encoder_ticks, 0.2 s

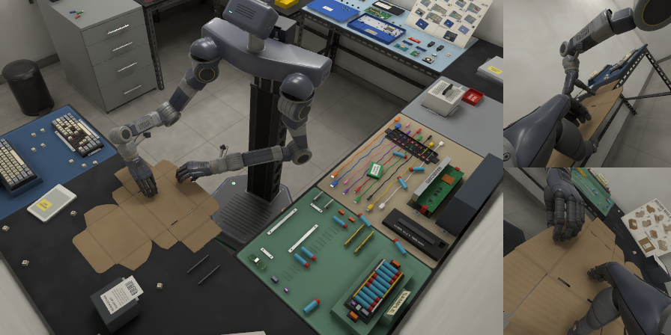R joints 45 40 -46 78 61 -94 -72, 498 -229 799, 4 -6 -100, 20 98 -5, 96, tips 15 -12 123, 21 106 124, 4 107 124, -13 107 122, -28 104 102. L joints -16 -9 -21 103 30 -27 -35, 377 -117 794, 35 -45 -82, -51 64 -57, 36, tips 15 -22 124, 21 -72 125, 4 -74 125, -12 -72 122, -28 -74 109. Torso joints 531. Base. Camera 1137 667 2075, -57 -34 -75, -54 84 3
2564,2502,1521,2939,2742,983,1229,96,15,-12,123,21,106,124,4,107,124,-13,107,122,-28,104,102,1868,1942,1806,3216,2392,1744,1645,36,15,-22,124,21,-72,125,4,-74,125,-12,-72,122,-28,-74,109,531,0,0,2048

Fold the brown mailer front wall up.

2560,2500,1515,2924,2733,989,1223,96,15,-12,123,21,106,124,4,107,125,-13,107,122,-28,104,102,1893,1984,1763,3265,2256,1682,1806,18,15,-30,123,21,-67,124,4,-72,124,-12,-68,122,-28,-70,109,530,0,0,2048
